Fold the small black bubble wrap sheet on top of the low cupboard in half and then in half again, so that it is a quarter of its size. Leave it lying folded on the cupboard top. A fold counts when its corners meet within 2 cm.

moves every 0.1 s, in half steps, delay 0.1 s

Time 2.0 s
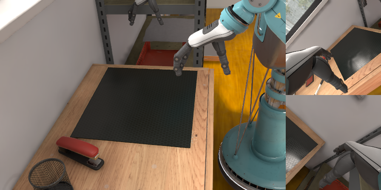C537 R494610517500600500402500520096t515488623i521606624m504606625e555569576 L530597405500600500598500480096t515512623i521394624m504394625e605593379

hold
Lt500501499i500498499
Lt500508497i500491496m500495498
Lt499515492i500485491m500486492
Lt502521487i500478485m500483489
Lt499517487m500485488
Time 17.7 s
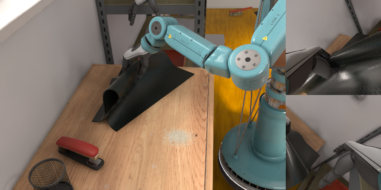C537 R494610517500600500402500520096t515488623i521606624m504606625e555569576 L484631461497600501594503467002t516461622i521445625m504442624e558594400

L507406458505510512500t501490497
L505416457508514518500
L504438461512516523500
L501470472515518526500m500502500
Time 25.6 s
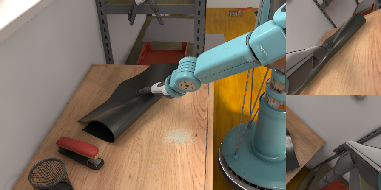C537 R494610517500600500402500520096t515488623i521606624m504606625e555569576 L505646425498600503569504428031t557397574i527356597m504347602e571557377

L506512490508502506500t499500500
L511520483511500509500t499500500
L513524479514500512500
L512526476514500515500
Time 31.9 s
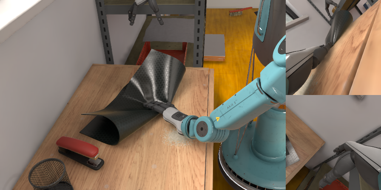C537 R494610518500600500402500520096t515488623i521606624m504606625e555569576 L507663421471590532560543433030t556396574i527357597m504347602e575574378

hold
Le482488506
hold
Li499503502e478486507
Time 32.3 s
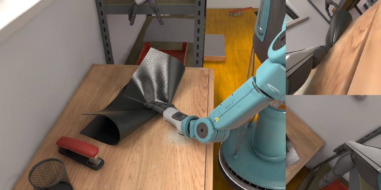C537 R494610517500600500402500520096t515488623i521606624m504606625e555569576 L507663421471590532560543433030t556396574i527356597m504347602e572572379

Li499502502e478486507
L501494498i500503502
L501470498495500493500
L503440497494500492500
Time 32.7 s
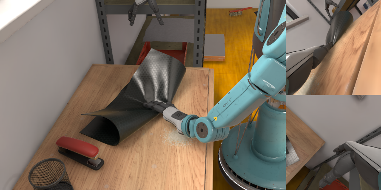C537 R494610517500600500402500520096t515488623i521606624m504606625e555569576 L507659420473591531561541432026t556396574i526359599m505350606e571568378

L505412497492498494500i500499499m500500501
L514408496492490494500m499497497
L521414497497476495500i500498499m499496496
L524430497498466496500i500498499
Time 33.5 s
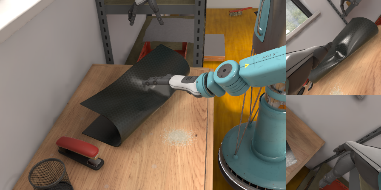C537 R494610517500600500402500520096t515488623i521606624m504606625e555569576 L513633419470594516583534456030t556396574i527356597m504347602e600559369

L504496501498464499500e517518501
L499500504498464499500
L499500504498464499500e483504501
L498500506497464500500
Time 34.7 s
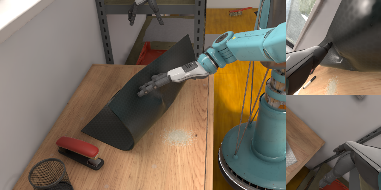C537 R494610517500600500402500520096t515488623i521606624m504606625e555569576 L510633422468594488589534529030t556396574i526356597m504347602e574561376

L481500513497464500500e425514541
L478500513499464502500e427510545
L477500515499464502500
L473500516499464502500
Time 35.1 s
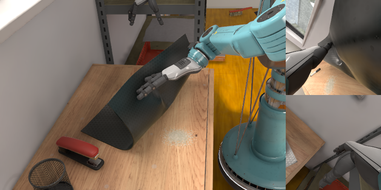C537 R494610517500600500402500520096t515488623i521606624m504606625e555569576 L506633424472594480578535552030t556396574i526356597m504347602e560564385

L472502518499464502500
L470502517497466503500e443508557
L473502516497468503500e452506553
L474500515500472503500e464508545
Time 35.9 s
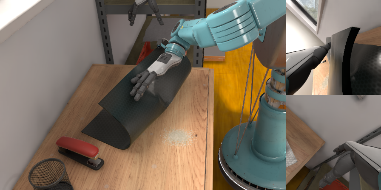C537 R494610517500600500402500520096t515488623i521606624m504606625e555569576 L497633429479593469554537576030t556396574i526356597m504347602e544567402

hold
hold
hold
L509508489500496500500
L517518480499494502500
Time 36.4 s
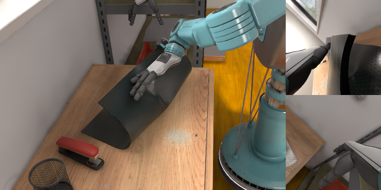C537 R494610518500600500402500520096t515488623i521606624m504606625e555569576 L498634428479593469553537576030t556396574i526356597m504347602e544567401

L526534472499494502500
L532544472499494502500
L532550475
L527548481
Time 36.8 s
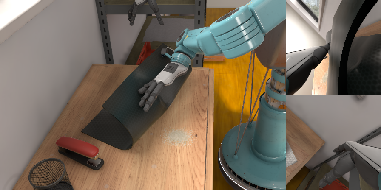C537 R494610517500600500402500520096t515488623i521606624m504606625e555569576 L504642423479592468550539578030t556396574i526356597m504347602e547572399

L520540486
L513532490
L505518497
L503506500
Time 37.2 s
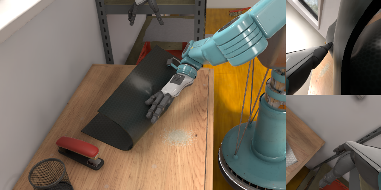C537 R494610517500600500402500520096t515488623i521606624m504606625e555569576 L507649421479592467550539578030t556396574i526356597m504347602e548575399

hold
hold
hold
hold
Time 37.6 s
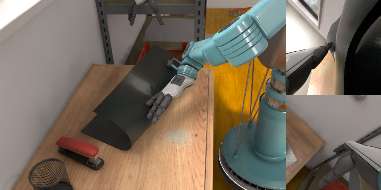C537 R494610517500600500402500520096t515488623i521606624m504606625e555569576 L507649421479592468550539578030t556396574i526356597m504347602e548575398

hold
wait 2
L488508508e489500517
L476518516
L469532521
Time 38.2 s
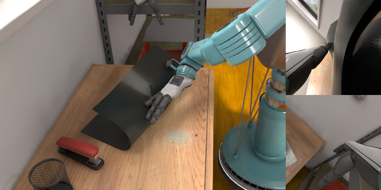C537 R494610517500600500402500520096t515488623i521606624m504606625e555569576 L504650422479592468550539578030t556396574i526356597m504347602e546575401

L470540519497500500500
L477536515
L487530510499500502500
L493516505
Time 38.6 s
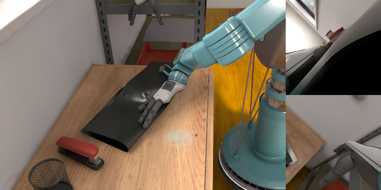C537 R494610517500600500402500520096t515488623i521606624m504606625e555569576 L500658425479592466549540577030t556396574i526356597m504347602e544581408

L497506500
hold
L500500500
hold
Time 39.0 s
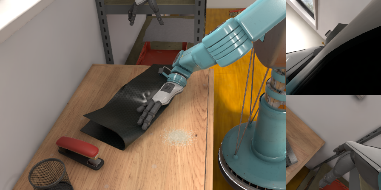C537 R494610517500600500402500520096t515488623i521606624m504606625e555569576 L499659425479592466549540577030t556396574i526356597m504347602e544581408

hold
hold
hold
L493508505499500502500
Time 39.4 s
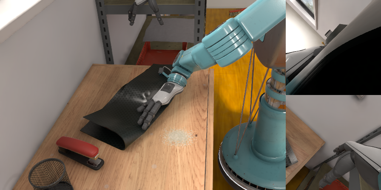C537 R494610517500600500402500520096t515488623i521606624m504606625e555569576 L499659425479592466549540577030t556396574i526356597m504347602e544581408

L488518508496500502500
L488526508496500502500
L495528503
L497524500499500502500e495510515
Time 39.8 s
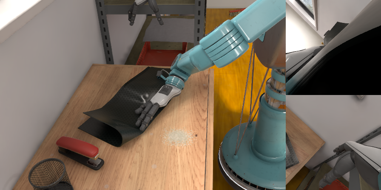C537 R494610518500600500402500520096t515488623i521606624m504606625e555569576 L497663427477590464548543576031t556396574i526355596m504346601e543585412

L500520500
hold
Lt500501501i501502501m501502502
hold
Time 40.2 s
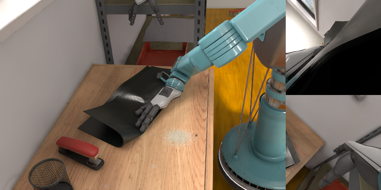C537 R494610518500600500402500520096t515488623i521606624m504606625e555569576 L497664427475590464547544576031t555395573i526355595m504345600e543585414

Lt500501502i501503502m501503503
hold
Lt501502502i500503503
Li500503504m500504504
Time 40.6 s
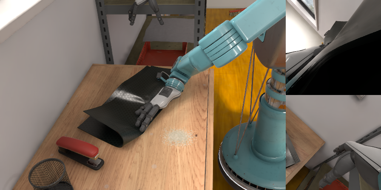C537 R494610518500600500402500520096t515488623i521606624m504606625e555569576 L497664427475590464547544576030t555395574i527355594m504345600e543585414

Lt501502502
Li500503504m500504504
Li500503504
Lt502502502m500504505
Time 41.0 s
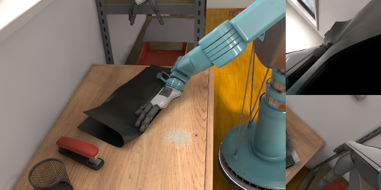C537 R494610518500600500402500520096t515488623i521606624m504606625e555569576 L497664426475590464547544576030t555396574i527356596m504346601e543585413

Li500503504
Li499504504
Li499504504
hold
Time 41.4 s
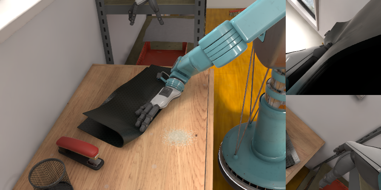C537 R494610518500600500402500520096t515488623i521606624m504606625e555569576 L497663426475590463547545576030t555396575i527356596m504346602e543585414

Lt502501501
Li499504505
Lt502501501
hold
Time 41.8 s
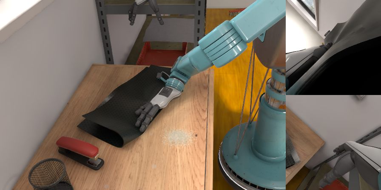C537 R494610518500600500402500520096t515488623i521606624m504606625e555569576 L496663427475590463547545576030t556396574i527356596m504346601e542585414

Lm501504505
hold
hold
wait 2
L504498498504502493500
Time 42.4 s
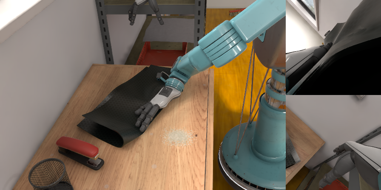C537 R494610518500600500402500520096t515488623i521606624m504606625e555569576 L496663427475589463547545576030t556396574i527356596m504346602e542585414

L506476500
L504448501508502494500m501504504
L504424501512500492500t499500500i500501501m501501501
L503412503516500490500t499499499i500498497m500497497e509438452
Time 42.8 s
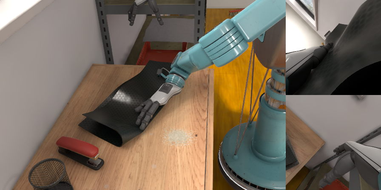C537 R494610517500600500402500520096t515488623i521606624m504606625e555569576 L497656427478592467549540577027t557397575i526360601m505350606e543579407

L506414502517500486500i500497496m499496496e511440457
L505424504517500486500e514448459
L506438502518500489500m499499498e517460465
L503452503515500492500
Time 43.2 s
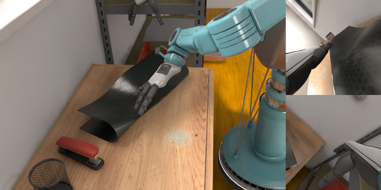C537 R494610517500600500402500520096t515488623i521606624m504606625e555569576 L499639428486597479552525581029t556396575i526357597m504347603e546567398

L503466503512500492500m500500499
L502482501
hold
hold
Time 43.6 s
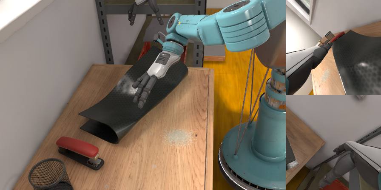C537 R494610517500600500402500520096t515488623i521606624m504606625e555569576 L499633429491599486553517583029t556396574i526357597m504347602e548565396

hold
hold
hold
hold
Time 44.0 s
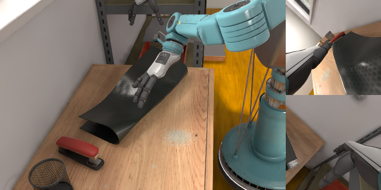C537 R494610517500600500402500520096t515488623i521606624m504606625e555569576 L499633429491598485553517583029t556396574i526357597m504347602e548565396

hold
hold
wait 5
Lt501501500i500500501
Lt516514508i499507508m500504505
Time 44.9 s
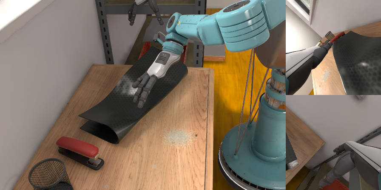C537 R494610517500600500402500520096t515488623i521606624m504606625e555569576 L499633429491598485553517583029t556396574i526357597m504347602e548565396

Lt523542526i497519518m500518514
Lt507571542i496529522m500530520
Lt466590544i496528519m500539518
Lt441578526i497521511
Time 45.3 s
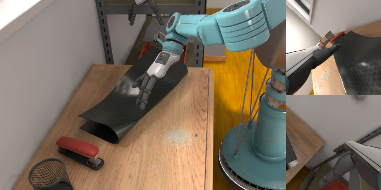C537 R494610517500600500402500520096t515488623i521606624m504606625e555569576 L499633429491598485553517583057t575446607i523379617m504370619e548565396

Lt453549509m500518504
Lt476525498
Lt489510497m500503500
Lt493505498
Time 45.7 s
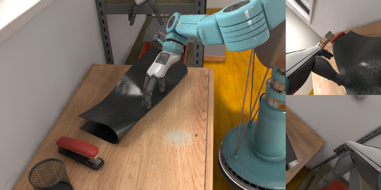C537 R494610517500600500402500520096t515488623i521606624m504606625e555569576 L499633429491598485553517583096t520511624i521394624m504394625e548565396

L498498499t495497501i500507502m500503500
L488496490504500498500t498490501i500513501m500508500
L474492478507502495500t499486501i500515501m500512500
L459488465508502494500t500488501i500511500m500512500
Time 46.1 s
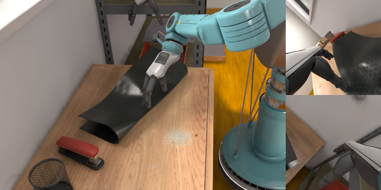C537 R494610517500600500402500520096t515488623i521606624m504606625e555569576 L498633427492599487554515583090t515507624i521404626m504399625e549564394

L449486459511502493500i500511500m500512500
L445488453512502492500t500497499i500505500m500512500
L444488452512504492500t500499498i500504500m500511500
L445492450510504495500t499494499i500504500m500505500
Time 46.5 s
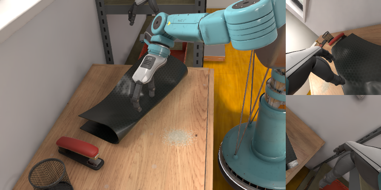C537 R494610517500600500402500520096t515488623i521606624m504606625e555569576 L486630418498600496556504583065t515496625i521416626m504416625e551562392

L448498450508502497500t500491500m500503500
L455510451t500498500m500502500e497496503
L461524456503500500500t500500499m500501500
L473544469t500501500
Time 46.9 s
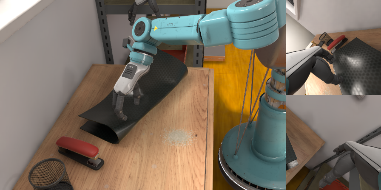C537 R494610517500600500402500520096t515488623i521606624m504606625e555569576 L477631409500600500557500582056t515490625i521419626m504419625e551561392

L487560484t500494500i500504500m500502500
L494560495t500497500i501500500m499500500
L497552500t500496500i500502500m500502500
L500538503t500499500i500498500m500499500
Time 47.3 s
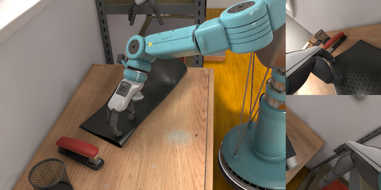C537 R494610517500600500402500520096t515488623i521606624m504606625e555569576 L474642405500600500557500582052t515487625i521421626m504420625e549567395

L502526501
L500514500
hold
Li500498500
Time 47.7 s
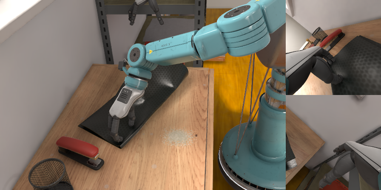C537 R494610518500600500402500520096t515488623i521606624m504606625e555569576 L474646406499600500557500582052t515487624i521421625m504420625e548568396

hold
Li500497500
Lm500498501
hold
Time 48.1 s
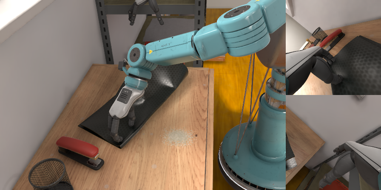C537 R494610518500600500402500520096t515488623i521606624m504606625e555569576 L474646406499600500557500582052t515487624i521421625m504420625e548568396

hold
Lt501500500i501497500
Li501496500m501498501
hold
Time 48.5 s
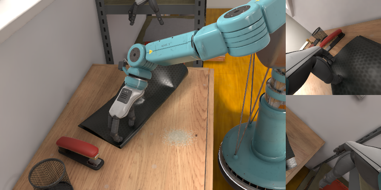C537 R494610518500600500402500520096t515488623i521606624m504606625e555569576 L474646406500600500557500582052t515487624i521420625m504420625e548568396

Lm500497501
Li500497500
hold
L501496498
L503476500
